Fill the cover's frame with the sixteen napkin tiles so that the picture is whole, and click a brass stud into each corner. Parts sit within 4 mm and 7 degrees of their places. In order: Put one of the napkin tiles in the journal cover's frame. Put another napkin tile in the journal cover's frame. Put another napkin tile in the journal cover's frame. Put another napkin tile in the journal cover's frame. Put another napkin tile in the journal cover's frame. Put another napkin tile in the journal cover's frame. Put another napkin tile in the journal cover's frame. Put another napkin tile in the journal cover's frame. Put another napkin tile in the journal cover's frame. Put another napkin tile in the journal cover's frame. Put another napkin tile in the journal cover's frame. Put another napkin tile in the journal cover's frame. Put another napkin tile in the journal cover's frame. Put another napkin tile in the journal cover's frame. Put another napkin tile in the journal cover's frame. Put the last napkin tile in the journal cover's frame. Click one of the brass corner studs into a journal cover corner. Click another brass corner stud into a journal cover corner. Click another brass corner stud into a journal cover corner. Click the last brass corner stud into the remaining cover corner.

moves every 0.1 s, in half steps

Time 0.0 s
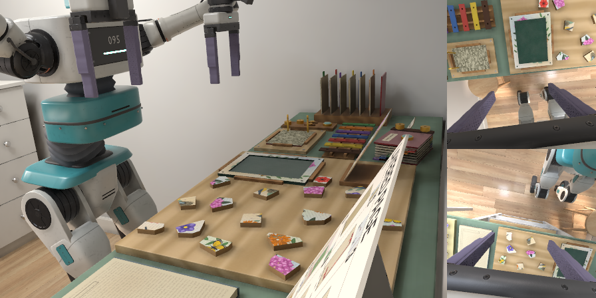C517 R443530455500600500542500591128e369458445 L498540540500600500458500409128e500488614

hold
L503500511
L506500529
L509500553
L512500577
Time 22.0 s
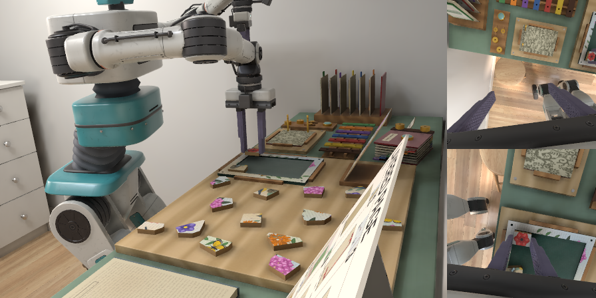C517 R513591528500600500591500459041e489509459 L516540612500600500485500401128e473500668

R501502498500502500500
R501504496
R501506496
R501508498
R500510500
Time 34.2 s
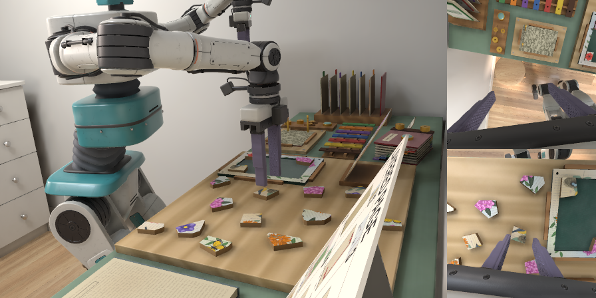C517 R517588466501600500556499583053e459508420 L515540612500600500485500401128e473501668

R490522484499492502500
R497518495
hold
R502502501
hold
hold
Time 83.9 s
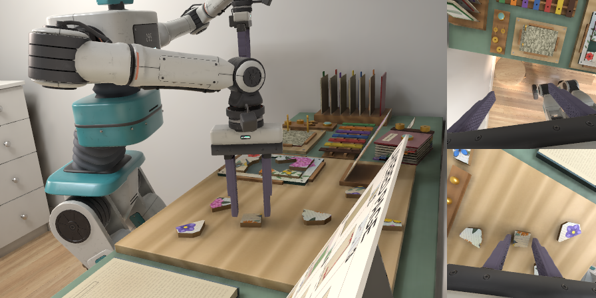C517 R505593435500600500401500514051e437510409 L515540612500600500485500401128e473500668

R498518499e500500500
R502512501e502498501
R500506500
R500502500498500499460
R500502500500500500460
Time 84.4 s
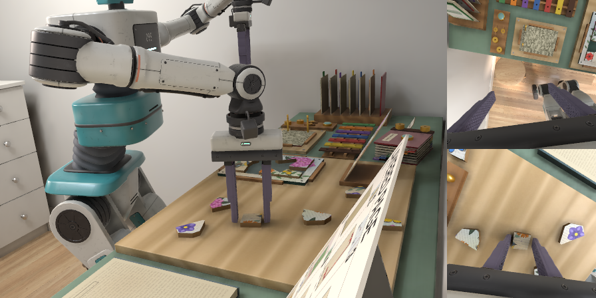C517 R505595435500600500401500513051e437509409 L516540612500600500485500401128e473500668

R500500500500500500460
hold
hold
R500500500500500500490
R500498500500500500490
R500488500500500500490
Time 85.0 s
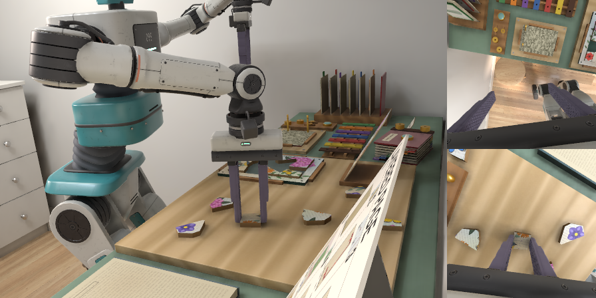C517 R505595434500600500401500513038e437509409 L516540612500600500485500401128e473500668

R501478504500498500500
R502468521500488500500
R504464543500476500500
R506474575500458500500
R510486599500444500500
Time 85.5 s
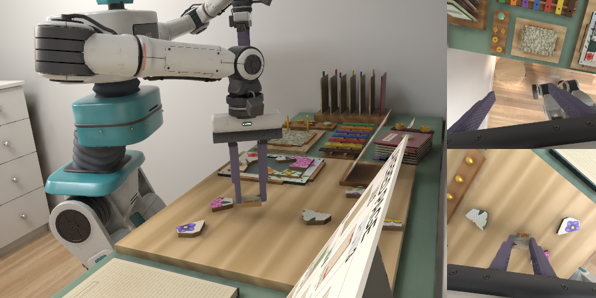C517 R506587444500600500400500494038e441507410 L515540612500600500485500401128e473500668

R509494609500438500500e561486527
R509498609502438501500
R509500609502438501500
R508502611502438501500
R510500610500438500500
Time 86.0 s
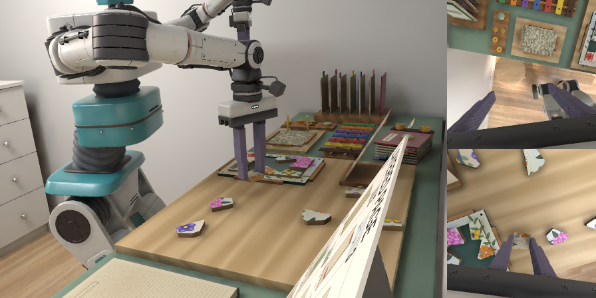C517 R509587475500600500422500438038e460505420 L516540612500600500485500401128e473500668

R509500607500440500500e571496561
R508500597502446499500e556494555
R508500582502454499500
R506508556502468501500
R502518534502482501500
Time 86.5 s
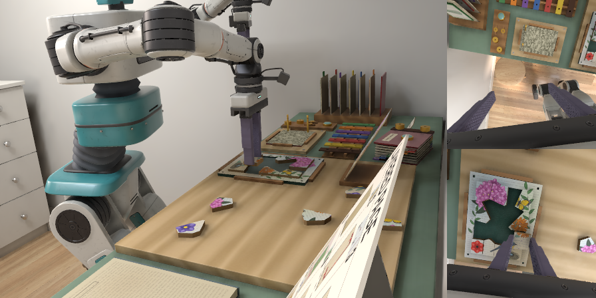C517 R511587499500600499459499409038e476505435 L516540612500600500485500401128e473500668

R502520515501492498500
R501516502
R500508500500500500500
hold
hold
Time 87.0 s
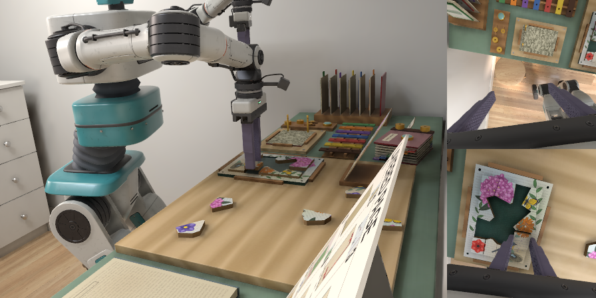C517 R512591501500600500462500407038e477506437 L516540612500600500485500401128e473500668

R501502498
R501504498500502500500
R501508498
R500508500
R500510500
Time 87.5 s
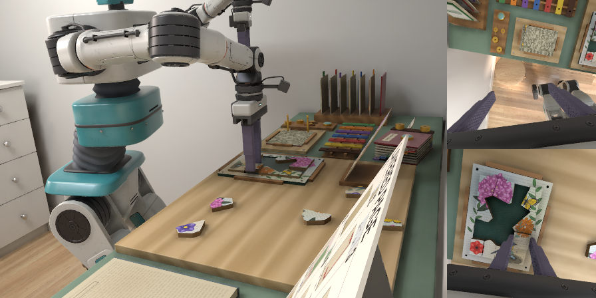C517 R512592501500600500462500408038e477507437 L516540612500600500485500401128e473500668

R500510500
R500508500
R500504500
R500502500
R501502498
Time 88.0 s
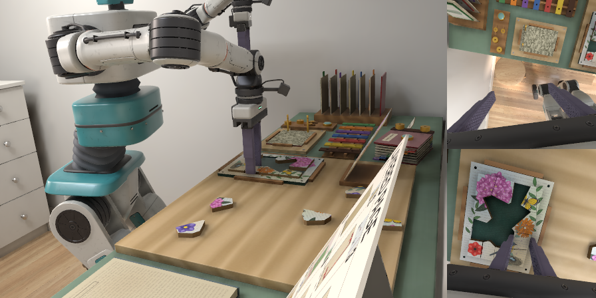C517 R512594501500600500462500408038e477508437 L515540612500600500485500401128e473500668

hold
R498500499500500500510
R498500499500500500506
hold
hold
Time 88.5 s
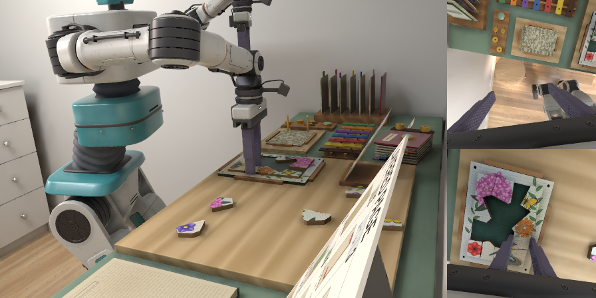C517 R512594501500600500462500408044e477508437 L516540612500600500485500401128e473500668

hold
hold
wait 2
R502488501
R499478498500498500514
R490468478500488500500
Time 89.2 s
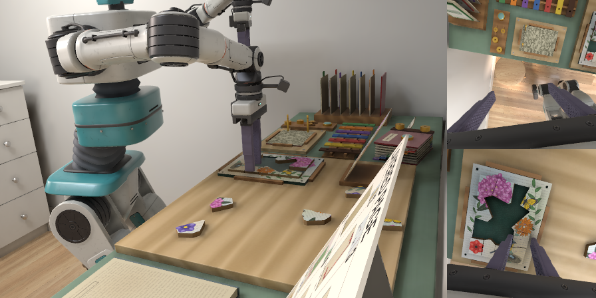C517 R511591500500600500464500407044e477507436 L516540612500600500485500401128e473500668

R479466454500478500500
R463476422500464500500
R450492395499450502500
R445500385499444502500e397500419
R446500388500444500500e390504429
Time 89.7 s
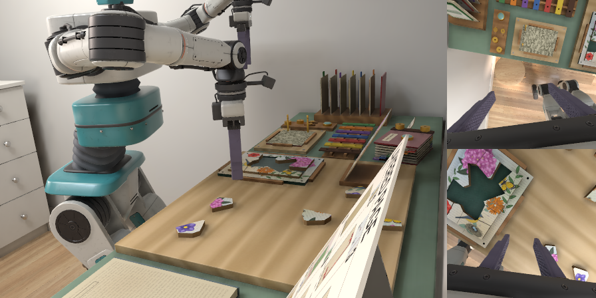C517 R499586475501600500505500400058e457505418 L516540612500600500485500401128e473500668

R451500399499450502500e396510443
R457502414499458502500e411510462
R472512439499470502500
R484522464498480501500
R493522481
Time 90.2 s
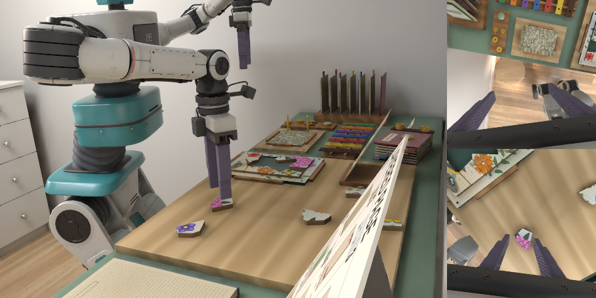C517 R490590457500600500535500406058e435508408 L515540612500600500485500401128e473500668

R497516495
R500508500500500500500
hold
hold
R500510500
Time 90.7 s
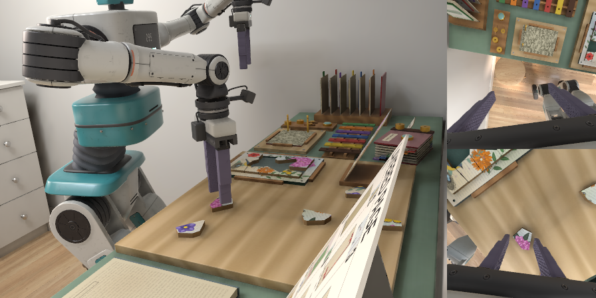C517 R490591457500600500535500406058e435509408 L515540612500600500485500401128e473500668

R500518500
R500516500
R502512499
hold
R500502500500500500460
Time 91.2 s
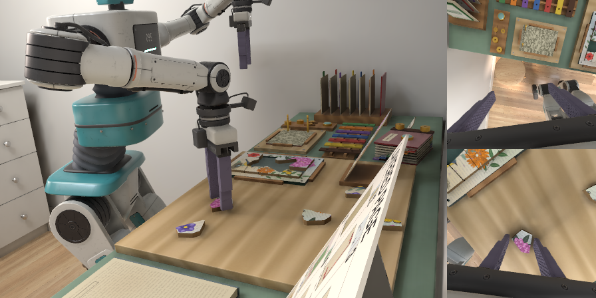C517 R490595457500600500535500406058e436510408 L516540612500600500485500401128e473500668

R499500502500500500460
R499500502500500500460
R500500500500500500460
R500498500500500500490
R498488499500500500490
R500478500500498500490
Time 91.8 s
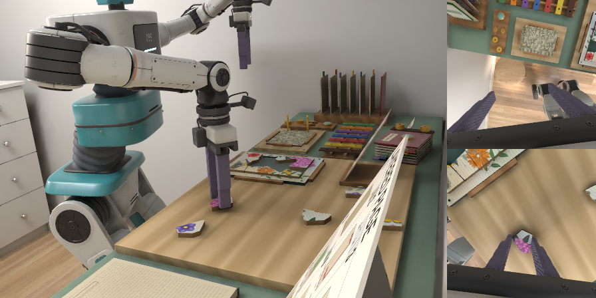C517 R490594457500600500535500406045e435510408 L516540612500600500485500401128e473500668

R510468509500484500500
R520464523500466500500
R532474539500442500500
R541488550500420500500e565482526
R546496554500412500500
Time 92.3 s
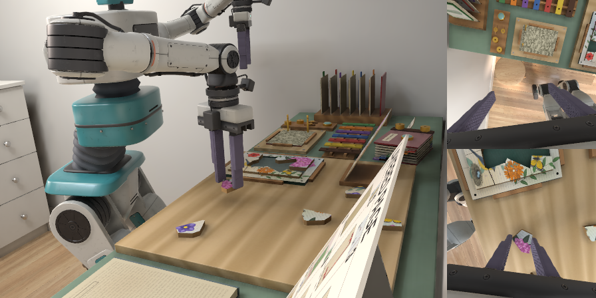C517 R497587465500600500572500430045e445506412 L515540612500600500485500401128e473500668

R546498556500414500500
R546500556502414501500
R546500556502412499500
R544500555501412498500e557494545
R546500554501412498500
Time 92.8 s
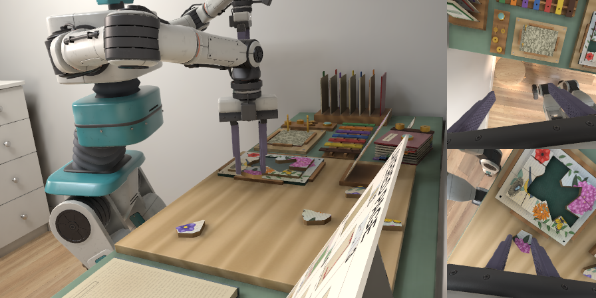C517 R509587478499600500600501499045e464505423 L516540612500600500485500401128e473500668

R548500554501412498500
R546500556500412500500
R544500555500412500500
R544500555502412499500
R546500554501412498500e538502553
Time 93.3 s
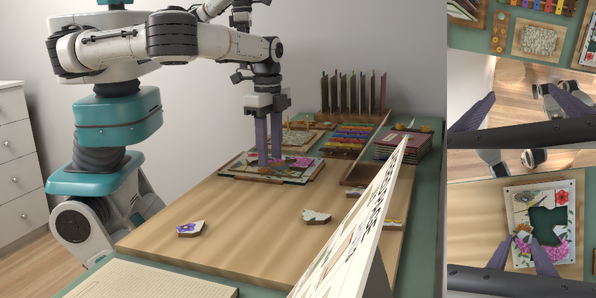C517 R523587495500600500560500580045e477507437 L516540612500600500485500401128e473500668

R546500554501414498500e537500557
R542500548501422498500
R534502540500434500500
R523508528500452500500
R514514517501470498500
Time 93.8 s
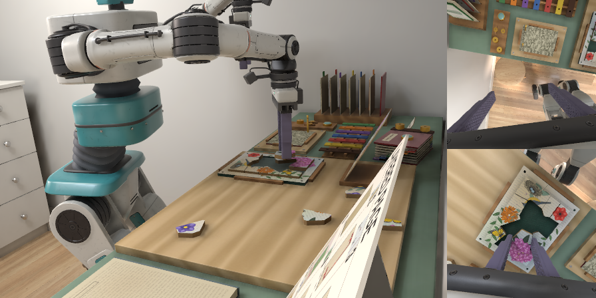C517 R533587507499600500497500600045e486508451 L516540612500600500485500401128e473500668

R508518509501486498500
R502516501
R500508500
R500502500
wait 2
R500502500
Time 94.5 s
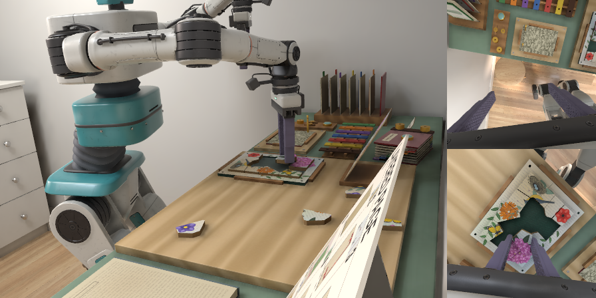C517 R534590508500600500491500600045e486510452 L516540612500600500485500401128e473500668

R498504499
R498506499
R500508500
R500510500
R500508500
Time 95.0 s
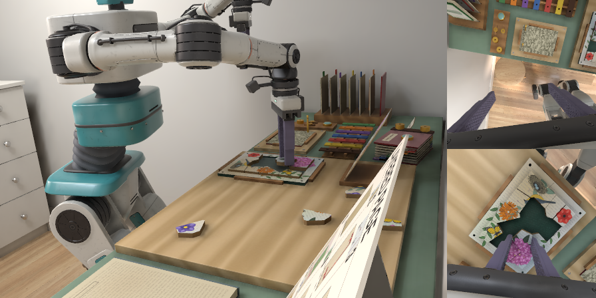C517 R534592508500600500491500600045e486511452 L516540612500600500485500401128e473500668

R502504501
hold
R501500502
R501500502500500500510
R502500501500500500506
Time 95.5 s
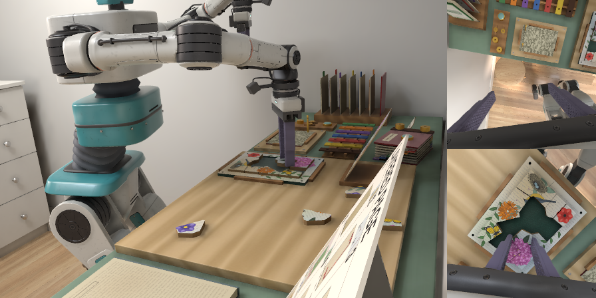C517 R534593509500600500491500600045e486511453 L515540612500600500485500401128e473500668

R500500500
hold
hold
hold
hold
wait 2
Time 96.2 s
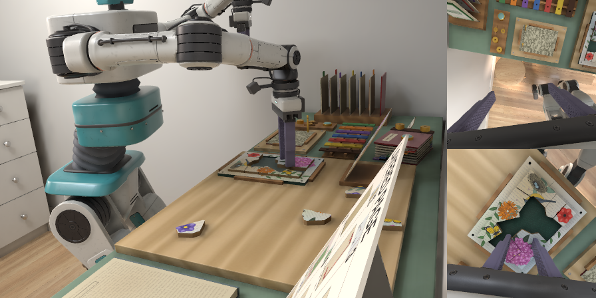C517 R534593509500600500491500600051e486511453 L516540612500600500485500401128e473500668

R500486500
R500472500
R500472500
R500480500
R500488500
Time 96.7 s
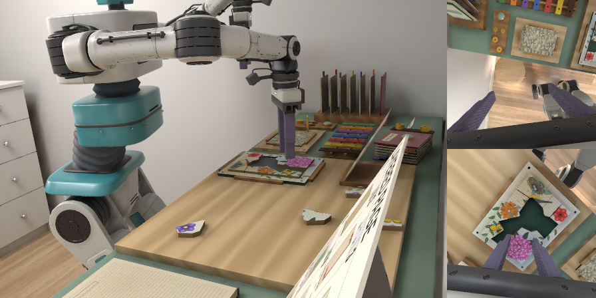C517 R534587509500600500491500600051e486509452 L516540612500600500485500401128e473500668

hold
hold
hold
B501500505
B504500518
B508500536
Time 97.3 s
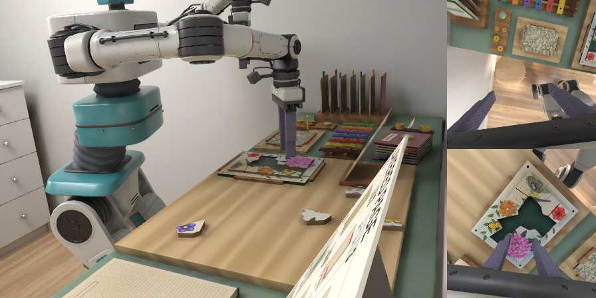C517 R536587511500600500489500599051e489509454 L514540614500600500487500401128e471500669

R501502502 B511501550
L499502504 B513501557
R501500502 B512500555
B510500545
L501498498 B507500529
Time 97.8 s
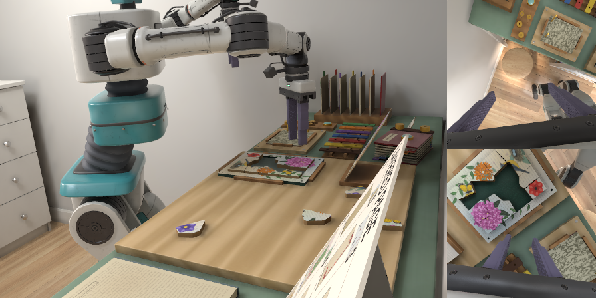C517 R546587536500600500470500595051e512509471 L505541633500600500507500400128e451500678

R499500498 B503500511
L501500496
hold
L500500500
hold
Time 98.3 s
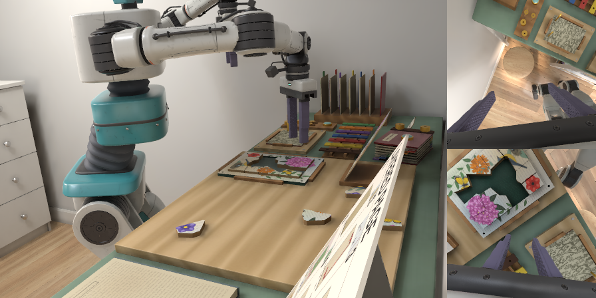C517 R547587539500600500468500595051e514509472 L504540634500600500509500400128e450500678

hold
hold
R499498477500510500503
R497496449500520500500
R496496415500534500500
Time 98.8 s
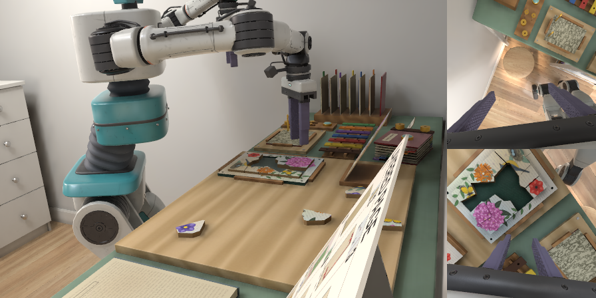C517 R547587531500600500478500598054e513508467 L504541634500600500509500400128e450500678

R494498389500544500500
R494500377500548500500
R494500377499550502500
R493500379499550502500
R493500379499550502500e443494420
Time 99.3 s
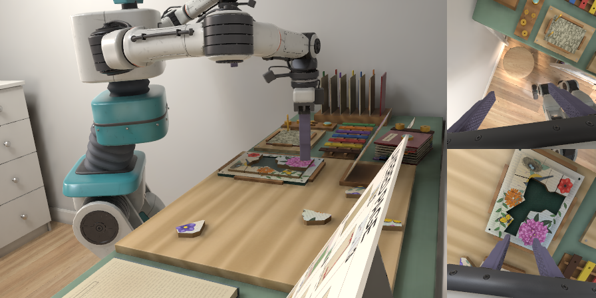C517 R544586497500600501526499597054e500508440 L504541634500600500509500400128e450500678

R494500377498548501500
R493500379498548501500
R493500379500550500500
R494500377500550500500
R495500377498548499500
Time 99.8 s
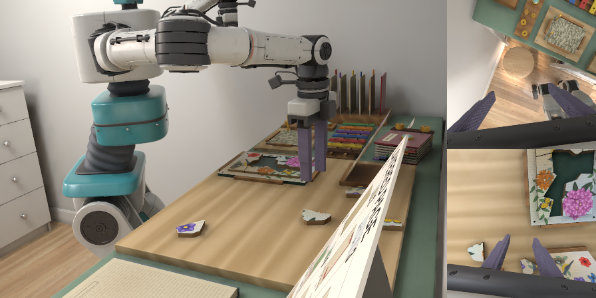C517 R542586463500600501568499574054e482509422 L504540634500600500509500400128e450500678

R495500379498548501500
R493500379499548502500e447502469
R493500379500548500500e451502475
R493502379498550499500e460502481
R495502379498550499500
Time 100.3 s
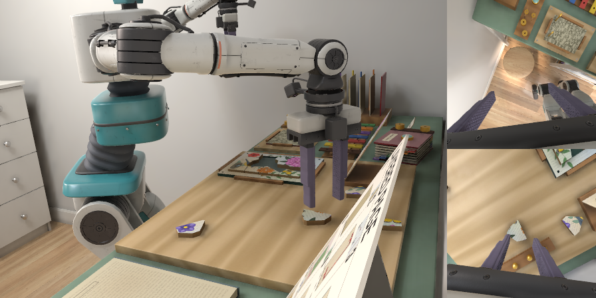C517 R540587428500600501594500534054e468510414 L504541634500600500509500400128e450500678

R495498377498548499500
R494500377498548501500
R495500379498550499500
R494500381498548499500
R495500394498542499500
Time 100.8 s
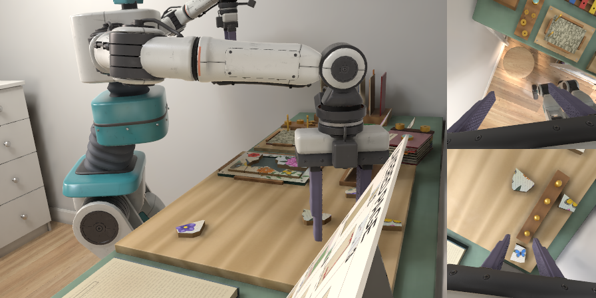C517 R538586395500600501599500487054e465511413 L504540634500600500509500400128e450500678

R498502411498536499500
R498512437498526499500
R500522460498514499500
R501522482498506499500
R501516496
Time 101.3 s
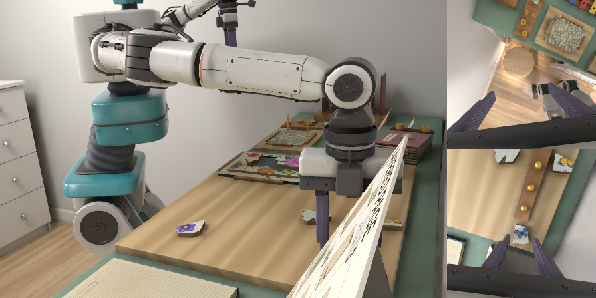C517 R537590382500600500595500470054e470513415 L504540634500600500509500400128e450500678

R502508501
hold
R500500500
hold
R500502500
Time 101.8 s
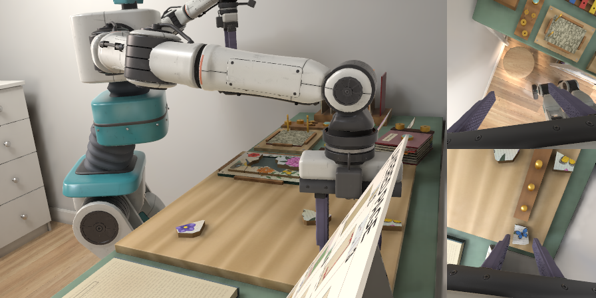C517 R537591382500600500596500470054e470513415 L504540634500600500509500400128e450500678

R499508502
R499516502
R498516501
R499512502
R500506500
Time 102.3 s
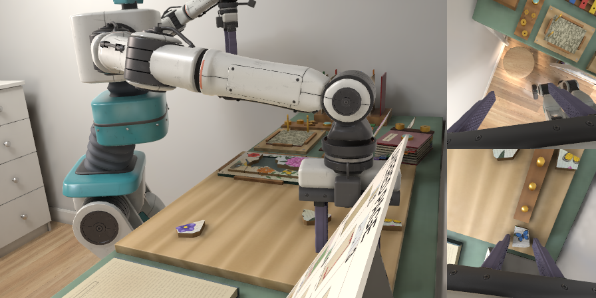C517 R537595382500600500596500470054e470514415 L504540634500600500509500400128e450500678

R500504500500500500460
R500502500500500500460
R500500500500500500460
R500500500500500500460
R500500500500500500490
R500500500500500500490
R500498500500500500490
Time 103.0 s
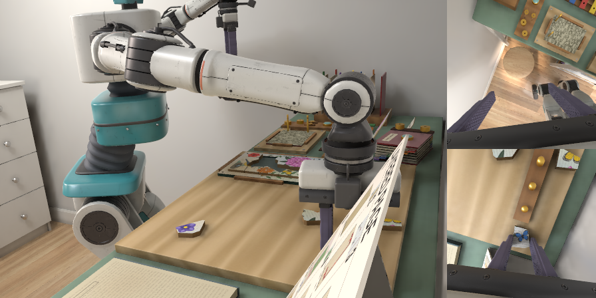C517 R537595382500600500596500470041e471514415 L504540634500600500509500400128e450500678

R500488500
R499476502500502500500
R497466522500508500500e485482493 Le500500500
R496464549499516502500
R490474583499530502500
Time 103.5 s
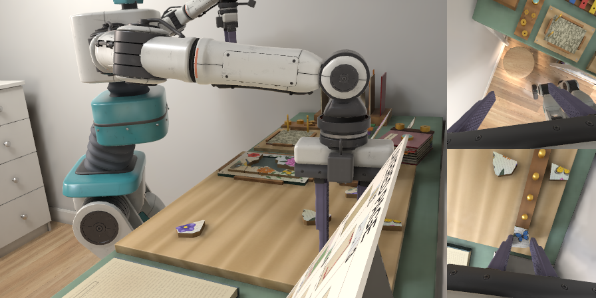C517 R537587390500600499592500461041e467511413 L504540634500600500509500400128e450500678

R486488609502540501500
R484496621502542499500
R486500623502542501500
R486500623502544501500
R486502623504544501500
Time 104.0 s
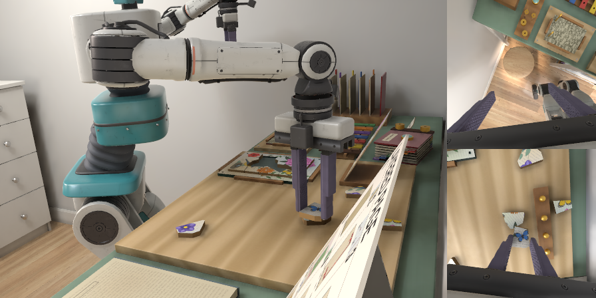C517 R533586420500600499572499431041e459512411 L504540634500600500509500400128e450500678

R486502621504544501500
R486500621502544501500e526492510
R484500623502544501500e535488515
R486500623502544501500
R486502621502544501500
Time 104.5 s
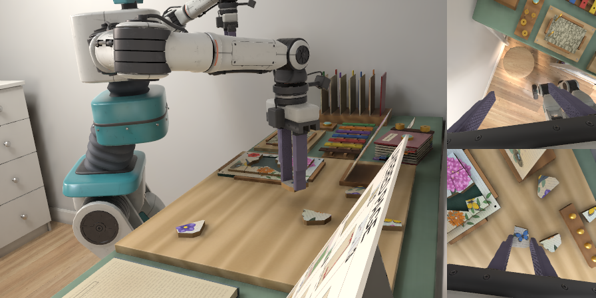C517 R529586457500600499534499406041e467510414 L504541634500600500509500400128e450500678

R486502621502544501500
R486500621502544501500
R486500621502544501500e570488544
R487500619502544501500e576486559
R487500619500544500500
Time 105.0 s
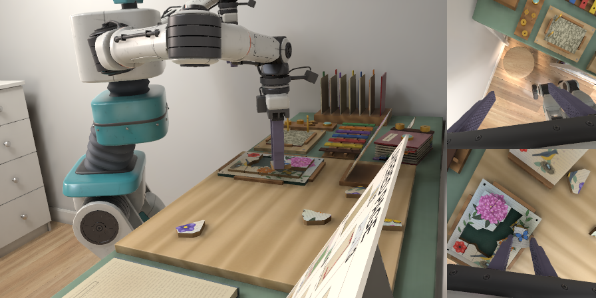C517 R525587491500600500493500400041e486507425 L504541634500600500509500400128e450500678

R485500619500544500500
R485498619502542499500
R488500607502538499500
R490502589502534501500e546492575
R493508563502524501500e530496553
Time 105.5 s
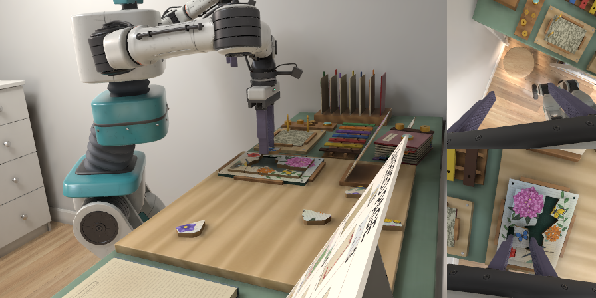C517 R522587520500600500458500409041e504506447 L504540634500600500509500400128e450500678

R497514539502514501500e517506532
R497518518e509512517
R499514504501502498500
R500508500
hold
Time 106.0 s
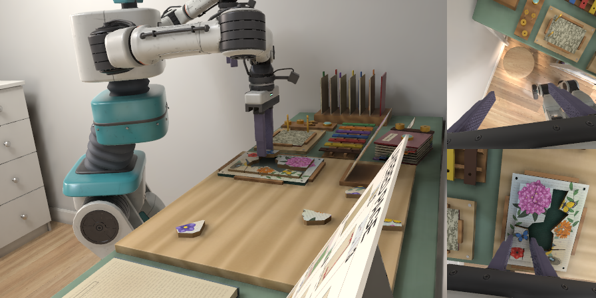C517 R521590524500600500454500411041e507507451 L504541634500600500509500400128e450500678

hold
hold
R502502499
R504504499
R502508501
R499510502500498500500
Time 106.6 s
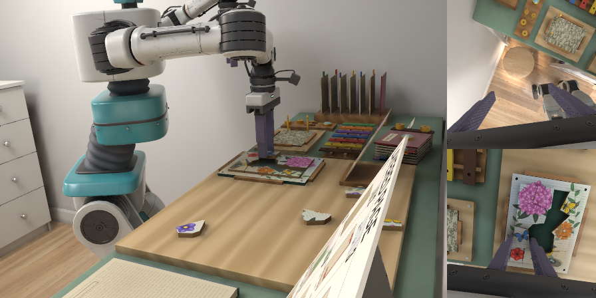C517 R522592524500600500454500411041e507508452 L504540634500600500509500400128e450500679

R500508500
R500508500
hold
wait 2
R500500500500500500510
R500502500500500500506
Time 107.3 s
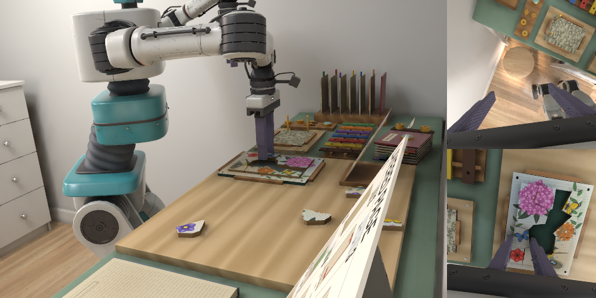C517 R522593524500600500455500411041e507509452 L504540634500600500509500400128e450500679

hold
hold
hold
hold
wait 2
R500488500
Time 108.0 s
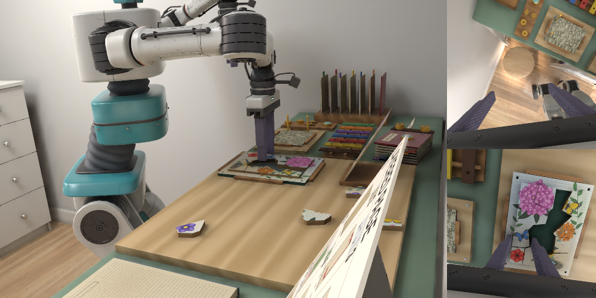C517 R522593524500600500455500411047e507509452 L504540634500600500509500400128e450500679

R497476495500502500516
R490470478500510500500
R478470456500518500500
R463482422499530502500
R450494397499540502500
